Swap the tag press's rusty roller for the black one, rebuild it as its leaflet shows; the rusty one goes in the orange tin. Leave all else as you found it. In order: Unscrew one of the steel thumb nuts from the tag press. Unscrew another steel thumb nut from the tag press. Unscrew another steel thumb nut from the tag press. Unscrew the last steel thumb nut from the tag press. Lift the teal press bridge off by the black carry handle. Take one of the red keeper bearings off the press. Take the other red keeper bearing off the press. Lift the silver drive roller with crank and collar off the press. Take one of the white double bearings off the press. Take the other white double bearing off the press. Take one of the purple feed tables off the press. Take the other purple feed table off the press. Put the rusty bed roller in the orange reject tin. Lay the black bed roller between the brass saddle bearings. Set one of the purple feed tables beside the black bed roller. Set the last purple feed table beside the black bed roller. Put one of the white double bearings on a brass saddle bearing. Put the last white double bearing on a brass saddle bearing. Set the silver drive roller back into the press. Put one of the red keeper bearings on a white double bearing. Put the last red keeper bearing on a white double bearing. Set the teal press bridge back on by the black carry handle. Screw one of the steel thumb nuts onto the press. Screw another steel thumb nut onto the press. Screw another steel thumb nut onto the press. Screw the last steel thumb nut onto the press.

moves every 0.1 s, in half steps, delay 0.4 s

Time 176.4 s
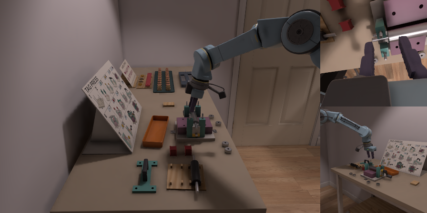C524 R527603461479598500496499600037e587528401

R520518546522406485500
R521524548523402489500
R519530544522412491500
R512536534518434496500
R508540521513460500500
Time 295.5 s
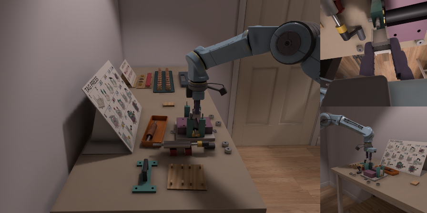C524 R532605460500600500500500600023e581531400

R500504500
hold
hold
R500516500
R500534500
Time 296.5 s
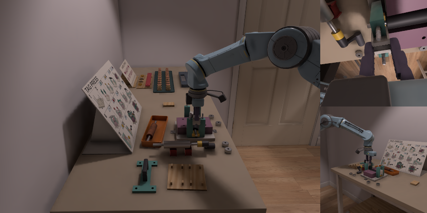C524 R532613460500600500500500600023e581534401

hold
hold
R500500500
hold
hold
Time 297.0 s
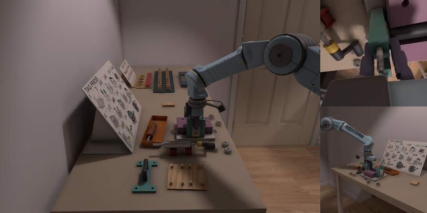C524 R532622460500600500500500600023e580539403

hold
R500500500500500500510
R500500500500500500509
hold
hold
hold
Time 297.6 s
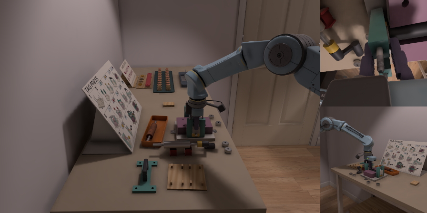C524 R532622460500600500500500600023e580539403

hold
R501500497
R502498495
R500488496
R499474498
R500464500
R499452498500500500504
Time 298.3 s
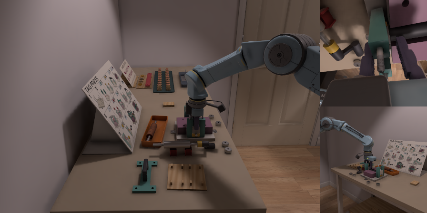C524 R532622460500600500500500600033e580539403

R496440491499500498500
R489434477499500494500
R475460452500500487500
R463492429500500482500
R457530416498500479500
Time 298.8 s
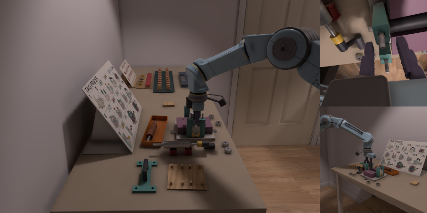C524 R532614459500600500500500600036e581534401

R460554417498500479500
R468564435501500484500
R482556460501500488500
R493532481
R496512493
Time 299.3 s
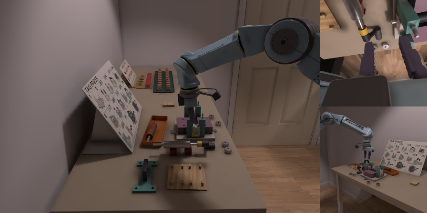C524 R525608445512599500501500600037e573529391

hold
hold
R489496501
R480494501500498500500
R478502500
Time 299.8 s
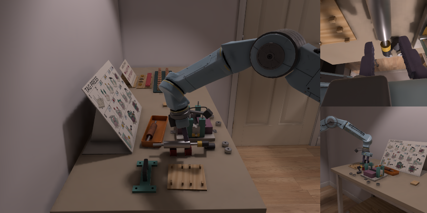C524 R520619435521598500501500600037e565534387

R482512500
R489524501
R496534500
R499536498
R500528500
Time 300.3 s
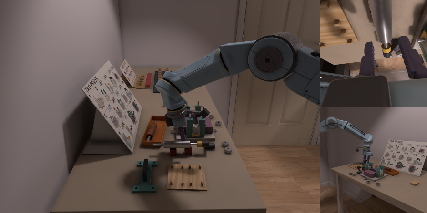C524 R517618435521598500500500600037e563537387

R500516504
R499508507
hold
R501502502
R501500502500500500463
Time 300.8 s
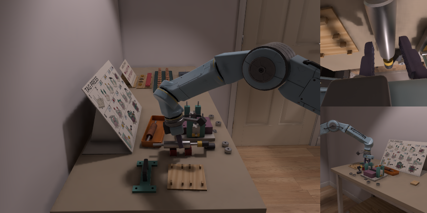C524 R515626435521598500500500600037e561542388

hold
hold
hold
hold
hold
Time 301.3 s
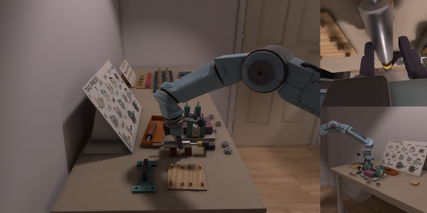C524 R515628436521598500500500600036e561544388

hold
hold
R500490500
R500476500
R501444502501498502500
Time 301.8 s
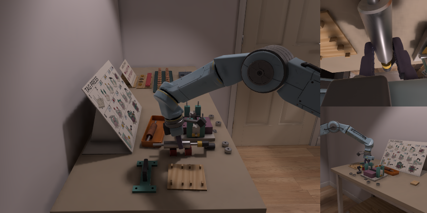C524 R515627436521598500500500600027e561544388

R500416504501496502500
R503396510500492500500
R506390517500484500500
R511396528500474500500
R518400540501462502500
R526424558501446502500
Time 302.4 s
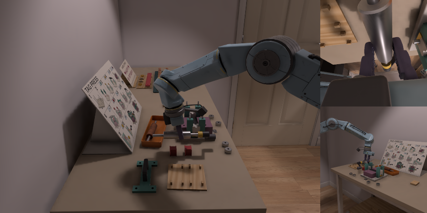C524 R516615436521598500498500600027e563538387

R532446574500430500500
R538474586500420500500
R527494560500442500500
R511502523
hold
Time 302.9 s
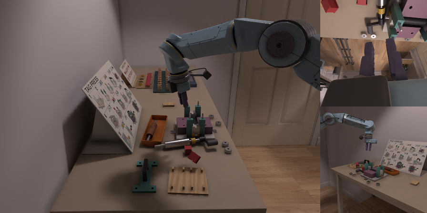C524 R520590445519598507468500595018e569529388

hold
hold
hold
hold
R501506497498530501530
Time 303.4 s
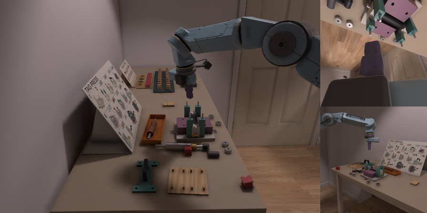C524 R525587457516598514434500575000e573530393

R502514495496562502500
R504524494496588502500
R505530491497604504500
R504532489497604504500
R502530490497600504500
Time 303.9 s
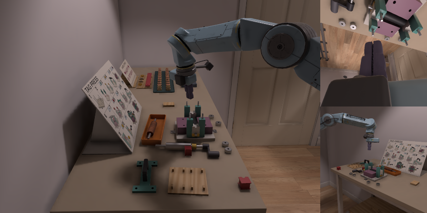C524 R525588457517598512441501581001e573531393

R503532492500598504500e501500502
R503532492500598504500e502488495
R503528492502594504500
R501530493504594503500
R501530493504594503500
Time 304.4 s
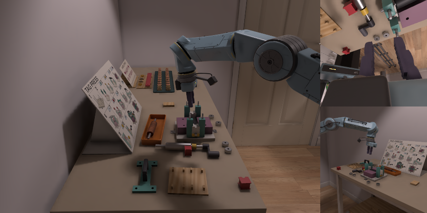C524 R526596455513599492537502593030e571539396

R503530492504596503500
R504532494504598500500
R504534494504602500500
R502536495506604499500
R505536496505604497500
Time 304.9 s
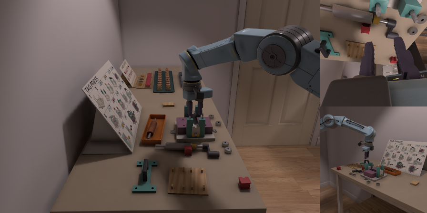C524 R526605453499599489596504529030e572534394

R504538494505606497500
R505540493505608496500
R505540493504606494500
R505538493504604494500
R505532496504584494500
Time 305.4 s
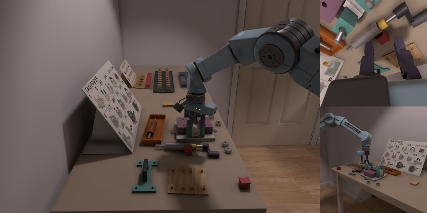C524 R527613451493600498584505446030e567531387

R505526496503560496500
R504516498502530499500
R502504499500508500500
hold
hold
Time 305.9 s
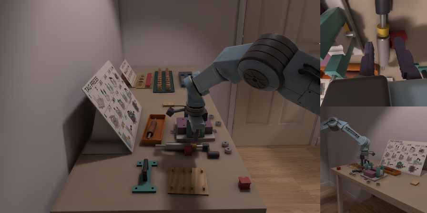C524 R529624449500600507500507400030e556538378

R500516500
R500532500500498500500
R502540499
R502536499
R500526496
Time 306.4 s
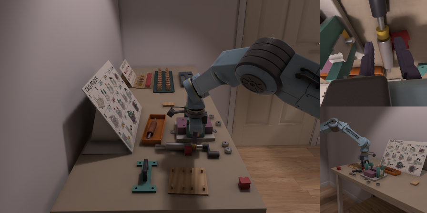C524 R529625449500600507492507401030e554540377

R500512496
R500504496
hold
hold
R500498500500500500489
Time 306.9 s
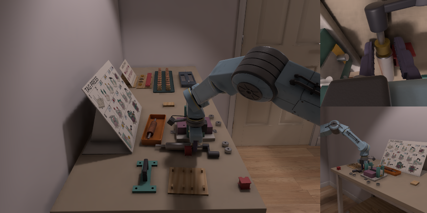C524 R529634449500600507493507400030e553544378

hold
R500500500
hold
R500500500500500500496
hold
hold
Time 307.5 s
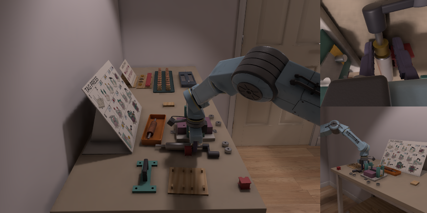C524 R529634449500600507493507400028e553544378

hold
R503500501
R509500500
R511500499
R511500499
R511500499
R513500498
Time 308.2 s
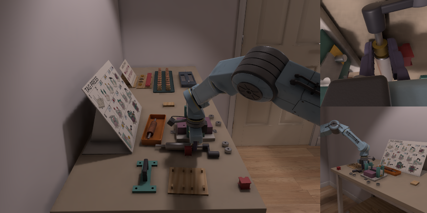C524 R529634449500600507493507400020e553544378

R513500498
R511500499
R511502499
R511502499
R511500499
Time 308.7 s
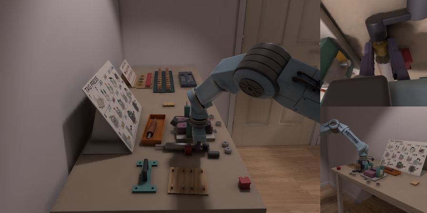C524 R532634448500600507493507400020e554542378

hold
hold
hold
R500500500500500500510
R501500502500500500505
